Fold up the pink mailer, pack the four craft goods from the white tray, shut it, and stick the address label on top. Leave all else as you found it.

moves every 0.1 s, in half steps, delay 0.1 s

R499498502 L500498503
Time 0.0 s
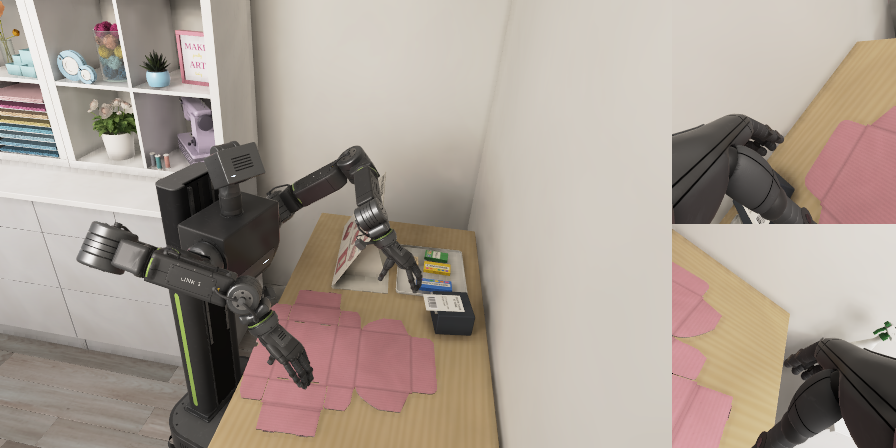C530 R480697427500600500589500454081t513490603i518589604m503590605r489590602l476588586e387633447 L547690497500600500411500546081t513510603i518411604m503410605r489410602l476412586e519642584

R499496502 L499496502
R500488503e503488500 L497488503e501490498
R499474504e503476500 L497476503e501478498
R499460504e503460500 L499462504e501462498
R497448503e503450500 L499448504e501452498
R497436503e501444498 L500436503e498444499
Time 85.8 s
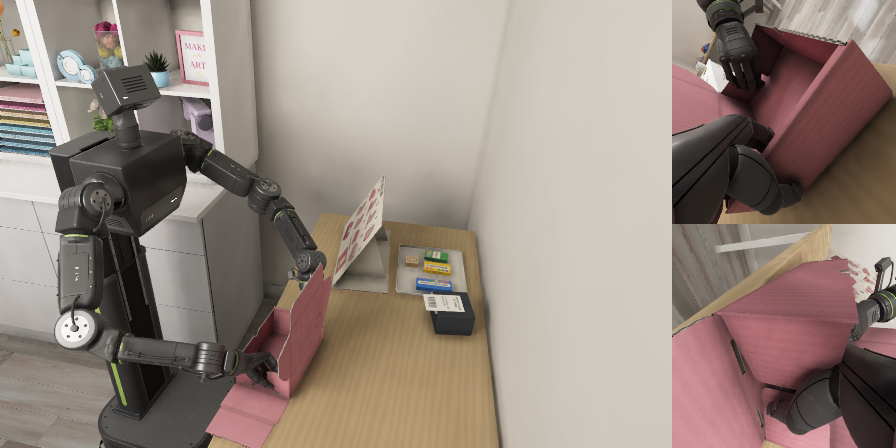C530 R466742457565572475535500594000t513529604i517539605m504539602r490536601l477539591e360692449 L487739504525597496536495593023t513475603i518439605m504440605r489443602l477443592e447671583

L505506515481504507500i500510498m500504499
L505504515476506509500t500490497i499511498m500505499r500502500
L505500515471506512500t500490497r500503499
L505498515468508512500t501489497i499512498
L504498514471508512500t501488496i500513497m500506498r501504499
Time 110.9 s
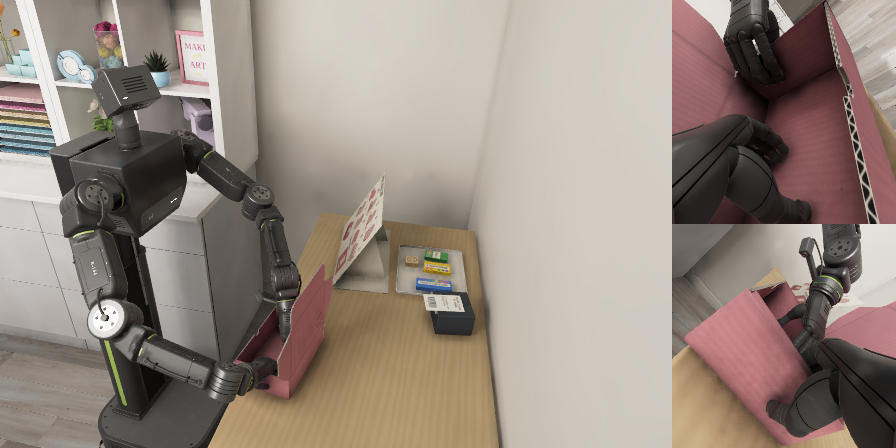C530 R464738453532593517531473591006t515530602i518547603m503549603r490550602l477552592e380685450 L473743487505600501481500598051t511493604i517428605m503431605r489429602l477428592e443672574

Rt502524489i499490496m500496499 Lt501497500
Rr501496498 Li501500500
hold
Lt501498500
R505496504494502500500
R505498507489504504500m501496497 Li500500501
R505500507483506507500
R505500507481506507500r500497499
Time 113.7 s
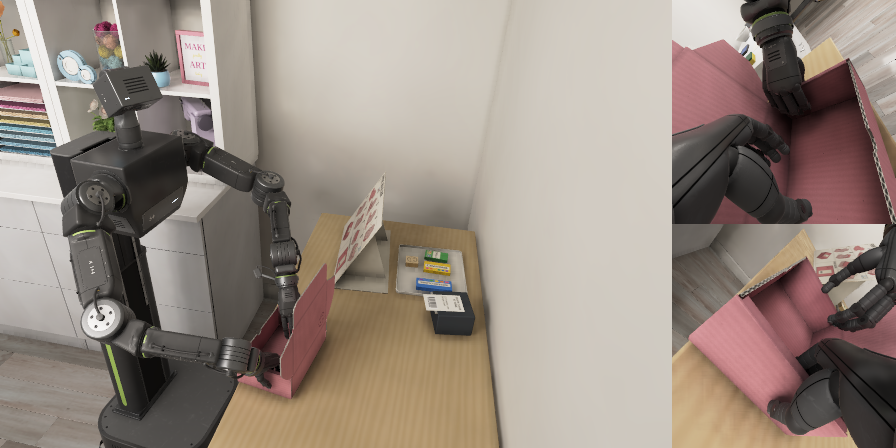C530 R465738454522597491539499592005t513530603i517548604m504549604r489549602l477551591e377683447 L473721489506600501481500598050t513492604i518429605m503430605r489429602l477428592e451662583

R522498527499494502500e532494515 L467390559500498500500
R540498543498490499500m500497500e551496526 L468398570
R553500554498490499500 L474406578500498500500t500502500i500498500m500497500r500497500l500498500
R561500564498488499500l500501500 L488416590500496497500t500508500i500492500m500492500r500492500l500493498
R564500567500488500500 L501424596501494496500t500509500i500491500m500491500r500491500l500492498
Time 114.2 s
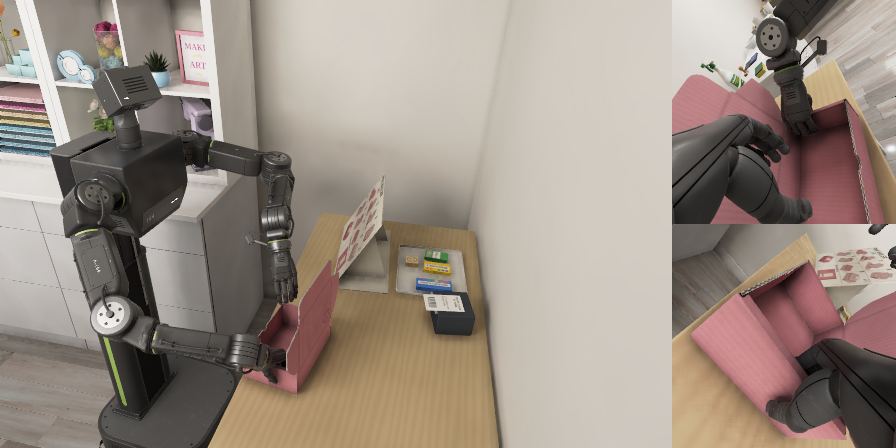C530 R470738459523597492535500594005t514530604i518547604m504548604r490548602l477552591e383682450 L468700500506600500480501598050t513492604i518429605m503429605r489429602l477427592e456651597

R564500567500486500500 L516436607501492493500
R564500564500486500500 L530446614501490490500
R557500560500488500500 L544456623501486487500
R547500552498490499500 L554464630502484486500e478476616
R532500536 L560468632502484486500e471478615
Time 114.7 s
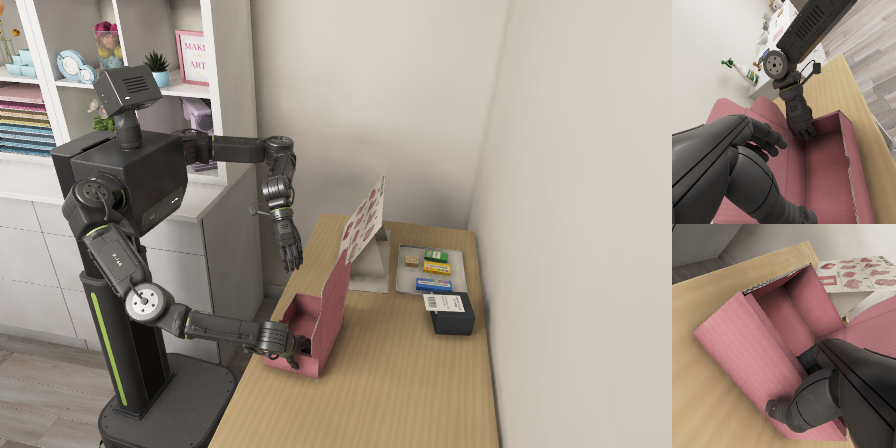C530 R483738471523597494526500597005t514530604i518548604m504548604r490548602l477553591e398680461 L471687520512599501475503597068t513501604i518420605m503421605r489420602l477419589e456644617

L564468633500484484500e464480612
L563470632500484484500e459482605
L563468632500484484500e454484598
R497500500t500509497i499496499m500498499l500501500 L563470632503484484500
Rt501510496i499495498 L563470632502484483500
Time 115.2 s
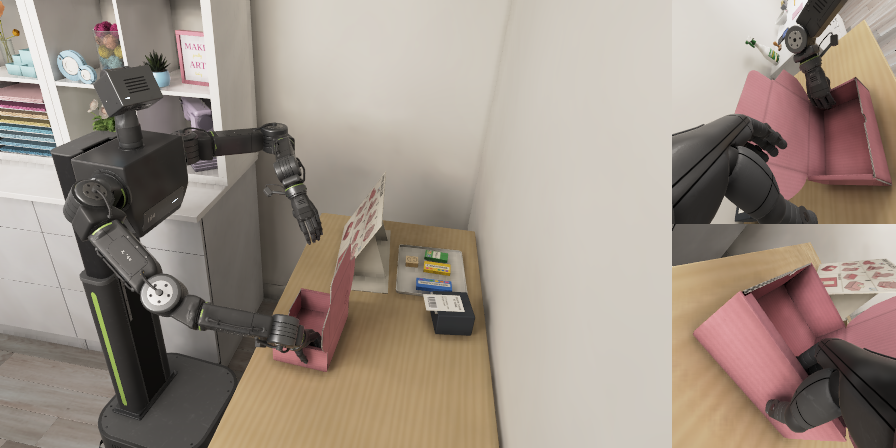C530 R487738476523597494523500597005t515530604i518548604m504548604r490548602l477553591e403679466 L484681546522597502465506593068t513501604i518420605m503421605r489420602l477419589e449640640

Rt501511496i499494498m500497498 L563470632502484483500
Rt501512496m500496498 L563470632500484484500
L563470632500484484500
L563470632500482484500
L563468632502482483500
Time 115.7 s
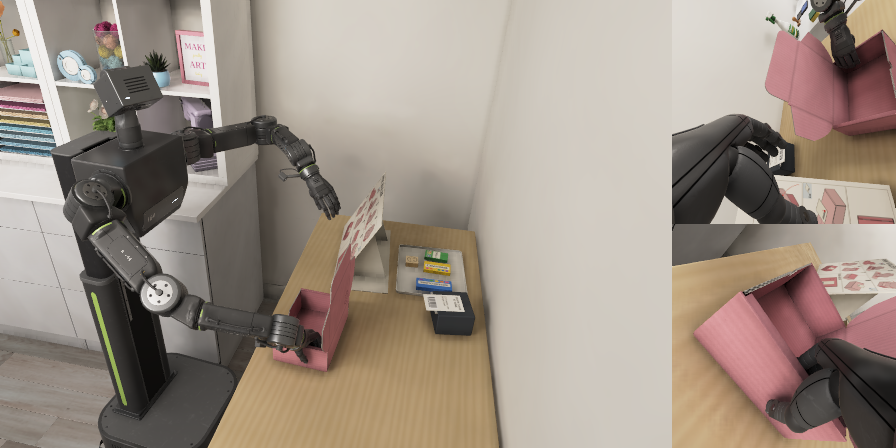C530 R487738476523597494523500597005t514530604i517548604m503548604r490548602l478554591e403679465 L498675572532594505456510589068t513501604i518420605m503421605r489420602l477419589e438639656

L563470632502482483500
L563468632502484483500
L563470632502484483500
L563470632502484483500e466494526
L559470624500484484500e470494519
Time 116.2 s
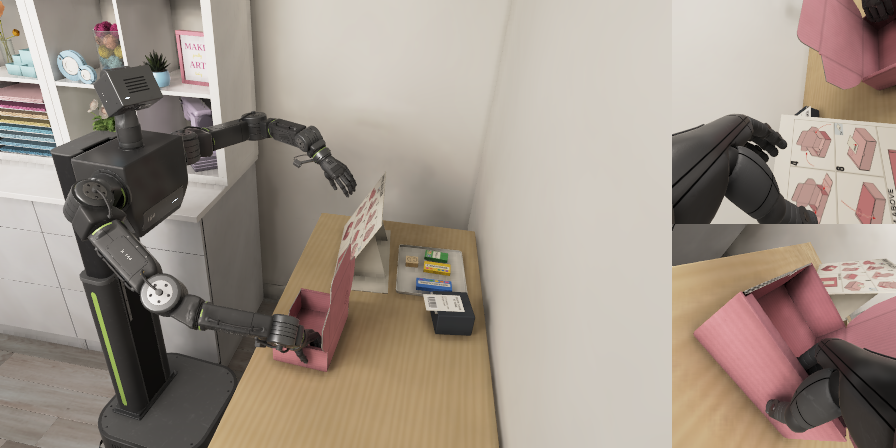C530 R487738476523597494523500597005t514530604i517548604m503548604r490548602l478554591e403679466 L511669598542590510447515584068t513501604i518420605m503421605r489420602l477419589e428639665

L543476591501488487500e482494511
Rt500507498i500496499m500497499r500500501l499501500 L523486552e490498505
Rt500508497 Le497500500
Rt500510497i500495499 L500496506501498498500
Rt501512496i500494498r500498499 L498498499
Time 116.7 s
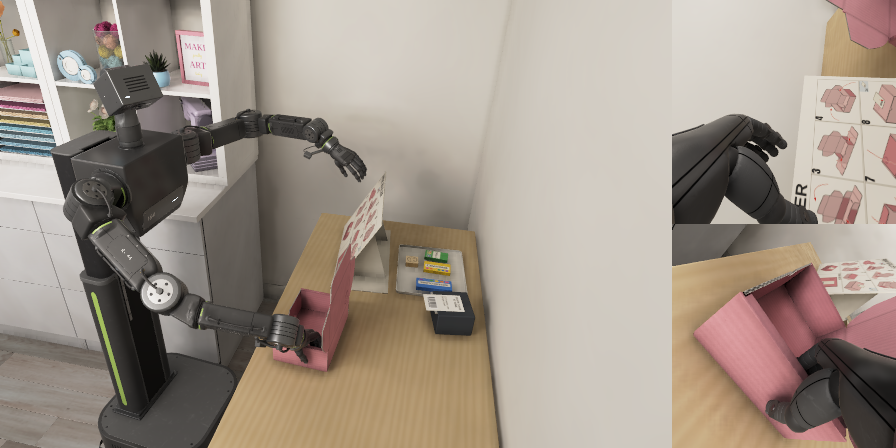C530 R487738476523597494523500597005t514530604i517548604m503548604r490548602l477555591e403679466 L519665615547587513443519580068t513501604i518420605m503421605r489420602l477419589e424638668

Ri500493498r500497499
Rm501496498
R500500497500496500500r500498499
R500500494500492500500
R501500493500490500500
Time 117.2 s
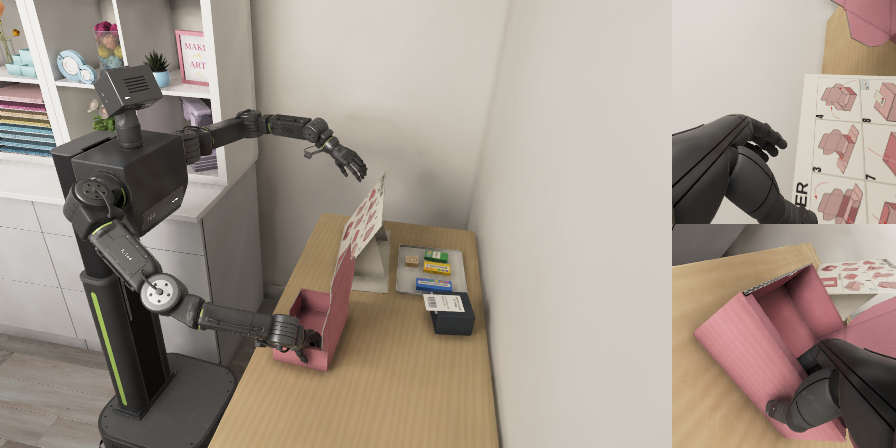C530 R487738476523597494523500597005t514530604i517548605m504548604r489547602l477555591e403679466 L519665615547587513442519579068t513501604i518420605m503421605r489420602l477419589e424638668

R499500492500488500500
R501500490500488500500t500512496i500492497r500499500
R501500490500488500500
R504500490500488500500
R499500492500488500500e567434566
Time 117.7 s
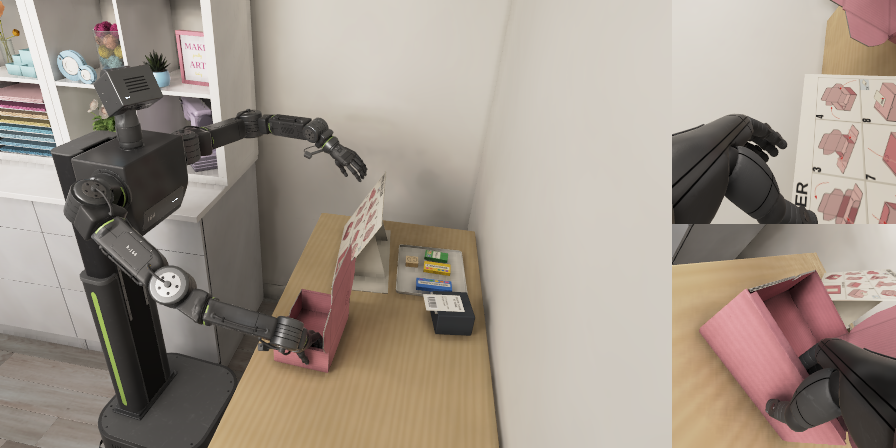C530 R488738474524597496515500599005t515531604i517548605m504548604r489547602l477555591e408675469 L519665615547587513442519579068t513501604i518420605m503421605r489420602l477419589e424638668

R495500496500490500500
hold
Rr501498499
hold
hold
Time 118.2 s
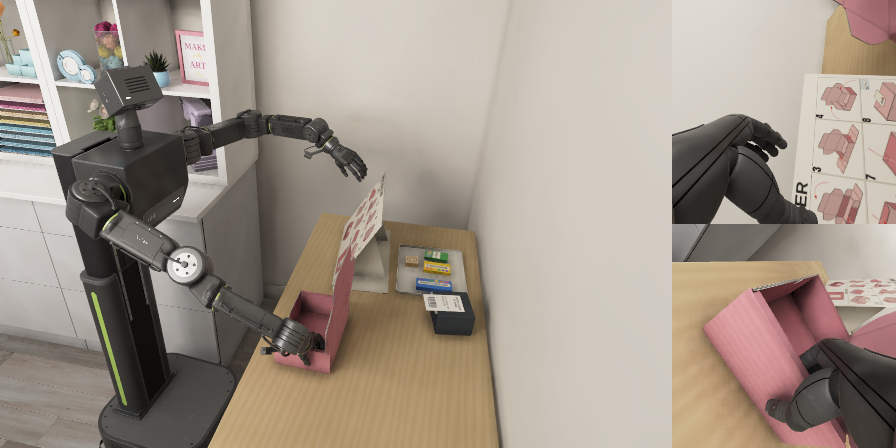C530 R489738473524597498510500600005t515531604i518548605m504547604r489546602l477555591e416667477 L520666615547587513442519580068t513501604i518420605m503421605r489420602l477419589e424639668

Rm500497499r499500500
R494498500
hold
hold
R494498500r501499500
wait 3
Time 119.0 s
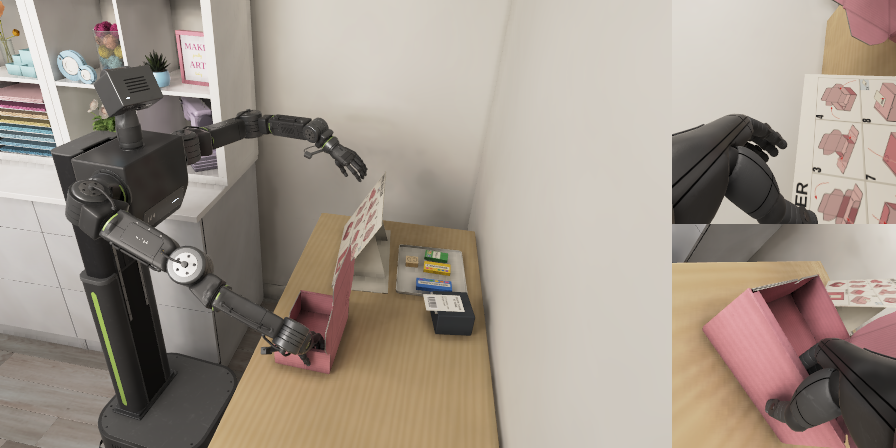C530 R489738473524597498510500600005t515530604i518548605m504547604r490546602l476555591e416667477 L520665615547587513442519579068t513501604i518420605m503421605r489420602l477419589e424639668

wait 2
Rt500505498i500496498m500499499
Rt500499500i500501500m500501500r500501500
Rl500501500
Rt500499500i500502500m500502500r500502500l500502500e494508495
Rt500498500i500502500m500502500r500503500l500503500
Rt500497500i500503500m500504500r500504500l500504500
Rt499490500i500510500m500510501r500509500l500509500
Rt498485500i500515500m500513501r500514500l500514501
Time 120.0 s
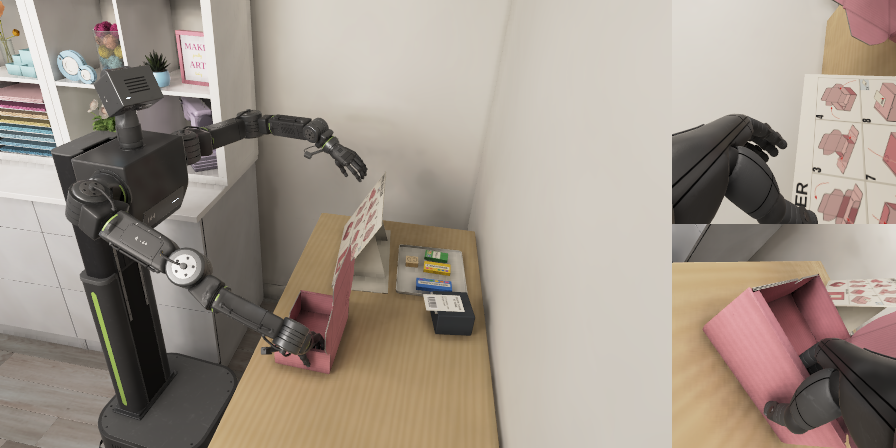C530 R489738473524597498510500600011t515527604i518551605m504550604r490549602l476558591e415668477 L520665615547587513442519580068t513501604i518420605m503421605r489420602l477419589e424639668

Rt498483500i500517500m500516501r500518500l500514501
Rm500513500l501508500
Rr500510500
Rl500501499
Rl500500499
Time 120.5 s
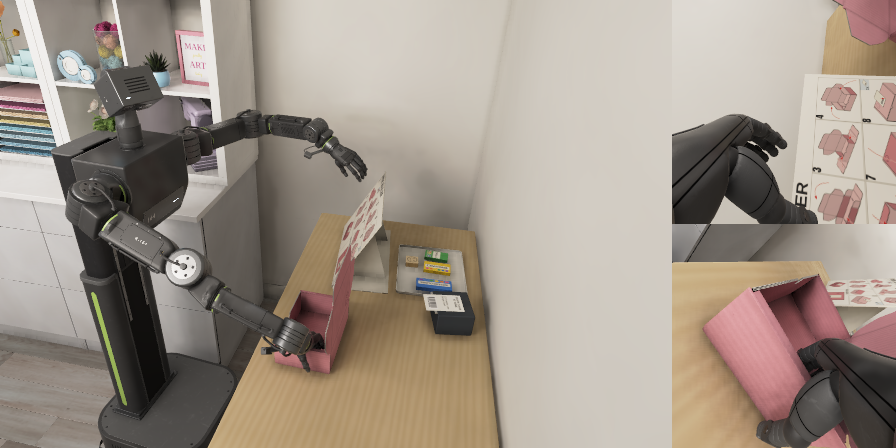C530 R489738473524597498510500600048t513509604i518570605m504569605r490569602l477573592e415668477 L520665615547587513442519579068t513501604i518420605m503421605r489420602l477419589e424639668

hold
Rl500499500
R494496500e495506493
R494492500e488514484
R494488500
